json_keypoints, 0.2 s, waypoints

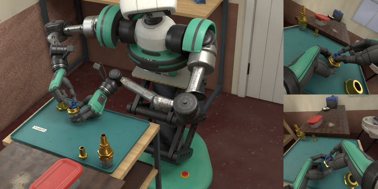R 490 -172 91, 8 63 -78, 99 -13 0, 6, tips 15 30 125, 16 60 126, 6 44 68, -10 41 61, -21 40 55. L 488 -162 34, 47 -73 -50, -84 -54 1, 33, tips 16 -23 124, 23 -71 125, 6 -71 125, -10 -43 56, -22 -42 51. Base. Camera 1493 730 1019, -71 -41 -57, -47 88 -6
{"right": {"points": [480.8, -246.9, 183.8, 476.8, -170.1, 90.8, 503.0, -173.4, 90.7], "thumb": [15.3, 30.4, 124.9], "index": [15.7, 59.7, 126.1], "middle": [6.4, 43.8, 68.3], "ring": [-9.6, 40.8, 60.9], "little": [-21.5, 40.1, 54.9]}, "left": {"points": [431.6, -75.0, 93.8, 465.2, -176.8, 33.8, 509.8, -148.1, 33.5], "thumb": [15.6, -23.1, 124.4], "index": [23.3, -71.1, 124.7], "middle": [5.9, -71.2, 124.8], "ring": [-10.2, -43.3, 55.8], "little": [-21.9, -41.9, 50.9]}, "base": [0.0, 0.0, 0.000]}

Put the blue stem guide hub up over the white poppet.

{"right": {"points": [482.0, -247.0, 177.5, 481.2, -170.6, 84.4, 501.1, -173.1, 84.4], "thumb": [15.3, 36.1, 123.7], "index": [16.5, 53.1, 124.7], "middle": [6.3, 43.7, 68.1], "ring": [-9.7, 40.9, 60.8], "little": [-21.2, 40.1, 54.8]}, "left": {"points": [431.5, -75.2, 93.5, 471.6, -172.9, 33.5, 503.6, -152.4, 33.3], "thumb": [14.6, -40.1, 119.4], "index": [22.5, -63.0, 122.8], "middle": [5.3, -64.4, 122.9], "ring": [-10.7, -43.7, 55.2], "little": [-21.5, -41.9, 50.9]}, "base": [0.0, 0.1, 0.000]}
